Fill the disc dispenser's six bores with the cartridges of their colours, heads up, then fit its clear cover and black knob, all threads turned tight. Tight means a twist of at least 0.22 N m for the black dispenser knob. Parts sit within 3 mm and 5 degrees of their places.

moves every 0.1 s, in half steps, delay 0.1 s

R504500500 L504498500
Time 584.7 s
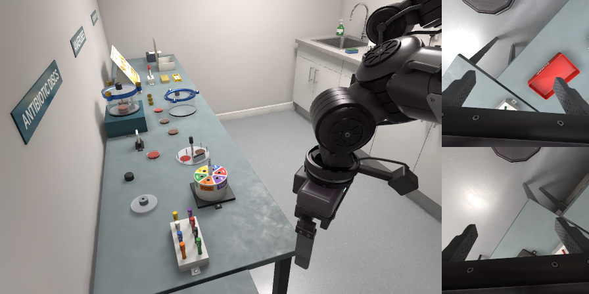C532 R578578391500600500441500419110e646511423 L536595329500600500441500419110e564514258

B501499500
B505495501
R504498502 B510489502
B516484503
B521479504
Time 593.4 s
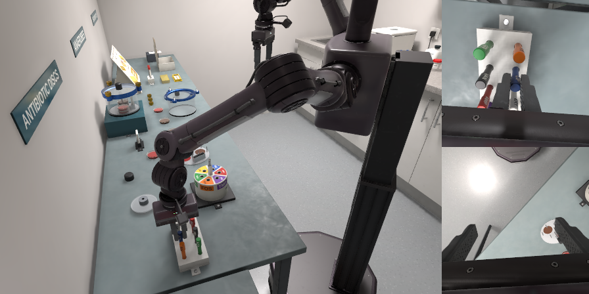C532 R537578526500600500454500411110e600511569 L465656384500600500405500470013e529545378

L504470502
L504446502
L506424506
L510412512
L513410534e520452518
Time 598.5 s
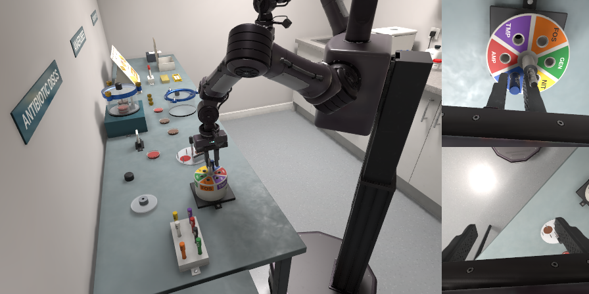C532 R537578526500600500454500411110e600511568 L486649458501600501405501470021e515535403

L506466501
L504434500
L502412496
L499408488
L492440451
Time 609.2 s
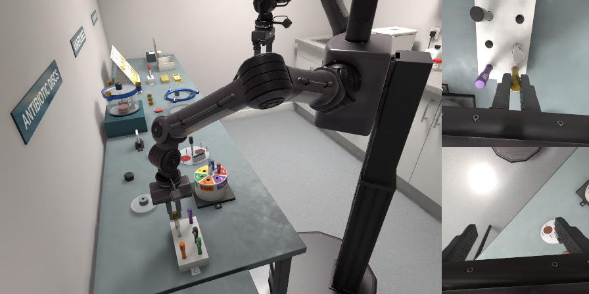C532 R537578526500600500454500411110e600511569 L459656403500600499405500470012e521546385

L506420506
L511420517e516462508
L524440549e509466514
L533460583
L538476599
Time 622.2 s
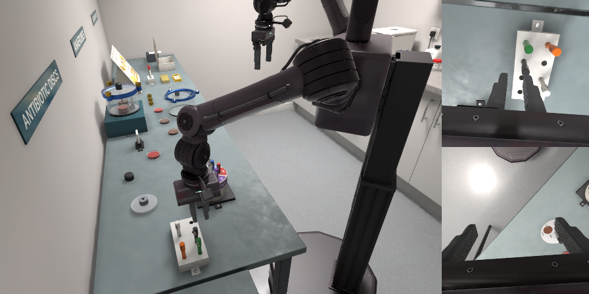C532 R537578526500600500454500411110e600511569 L480643385501600501405501470021e545538372

L497552467
L501552489
L503542499
L504522502
L504504502
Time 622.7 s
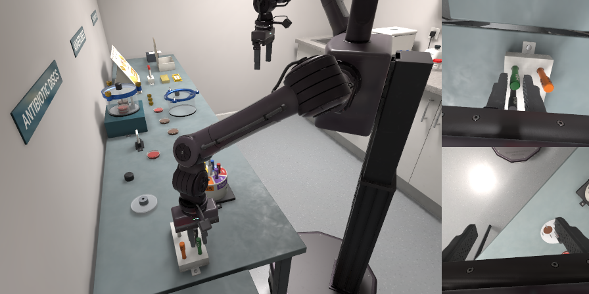C532 R537578526500600500454500411110e600511569 L479656378500600501404500470021e542544370

hold
hold
L504498502500500500479
hold
hold
hold
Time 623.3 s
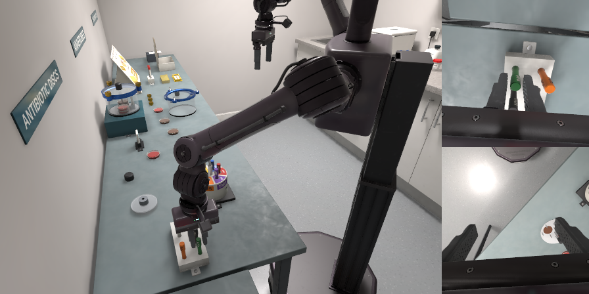C532 R537578526500600500454500411110e600511569 L479656378500600501404500470021e542544370

hold
hold
L503492499
L503466499
L504438502
L503418506
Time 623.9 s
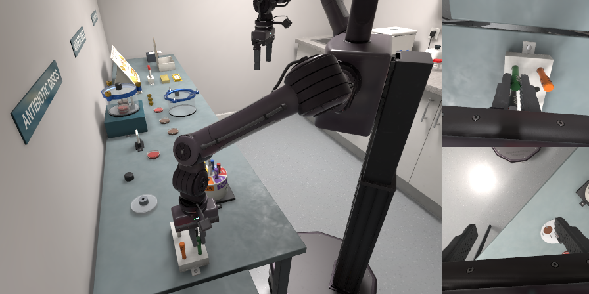C532 R537578526500600500454500411110e600511569 L479653378500600501405500470012e543543370

L504410514
L503414529
L502426547
L500444568e494480515
L499460586e483488516
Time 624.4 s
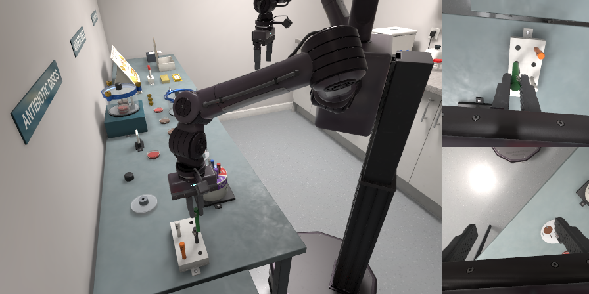C532 R537578526500600500454500411110e600511569 L479631384500600500404500470012e548532373

L499474599e472498514
L499486608500500500500
L500500611
L501508609
L499512608
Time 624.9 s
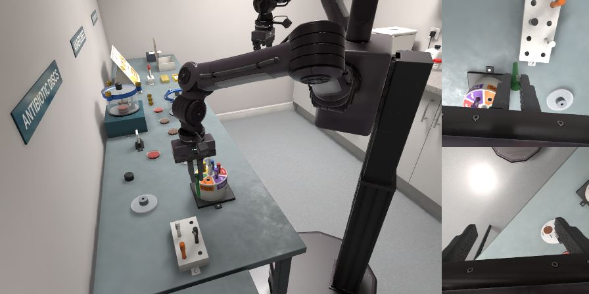C532 R537578526500600500454500411110e600511569 L478625411500600499405500470012e541531378

L497514607
L499518604
L501518596
L500516577
L499512556
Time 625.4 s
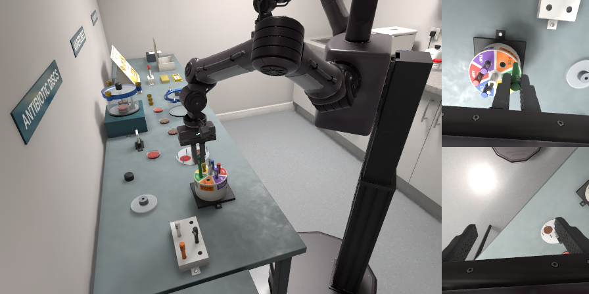C532 R537578526500600500454500411110e600511568 L477630440500600499405500470012e526530391

L502506530
hold
hold
hold
L502506501
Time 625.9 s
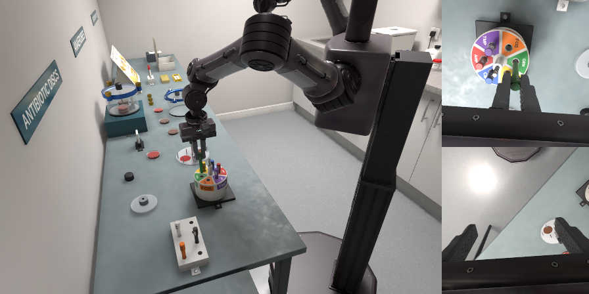C532 R537578526500600500454500411110e600511568 L477632448500600500405500470012e522530396

L501516503
L501524503
L502528501
L503536499
L504542500
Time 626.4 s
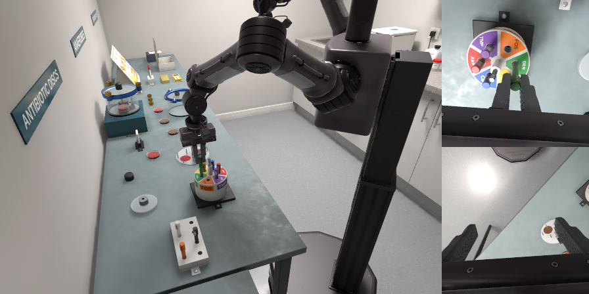C532 R537578526500600500454500411110e600511568 L476638448500600500404500470012e520532397

L504550500
L503552499
L504546497
L504536497
L504514497
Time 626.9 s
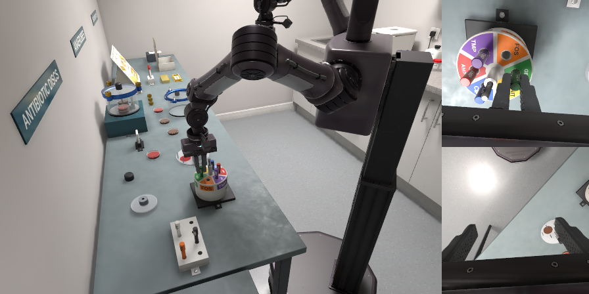C532 R537578526500600500454500411110e600511568 L476647448500600500404500470012e516536400

L504506497
L504504497
hold
hold
hold
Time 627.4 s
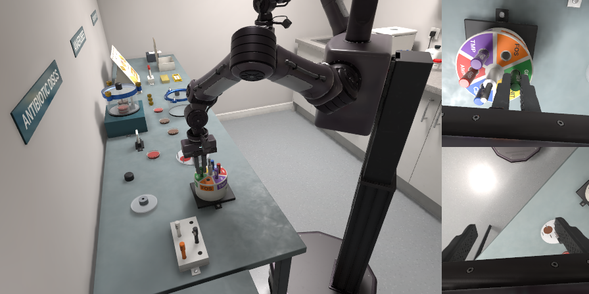C532 R537578526500600500454500411110e600511568 L476648448500600500404500470012e516536399

L504504497500498500510
L504504497500498500509
hold
hold
L502492501
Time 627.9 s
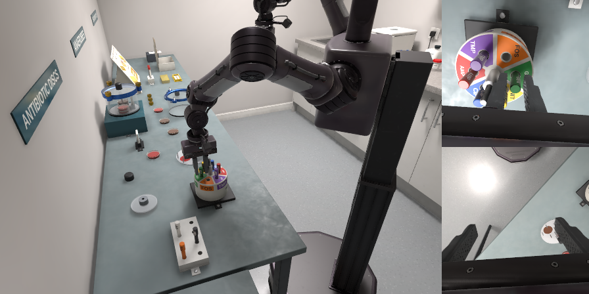C532 R537578526500600500454500411110e600511568 L476648448500600500405500470022e516536399

L504468502
L505444498
L504436484
L499442463e529478479
L495456438
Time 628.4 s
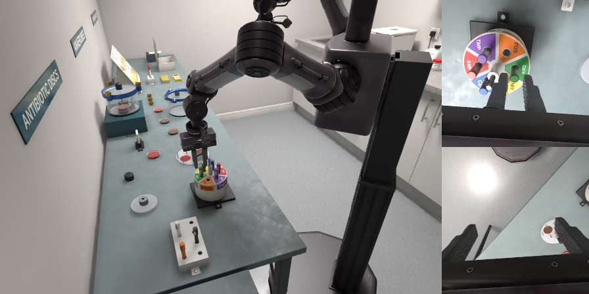C532 R537578526500600500454500411110e600511569 L476639446500600501405500470021e521533396

L492468417
L491482402
L491490393
L492498392
L491506393
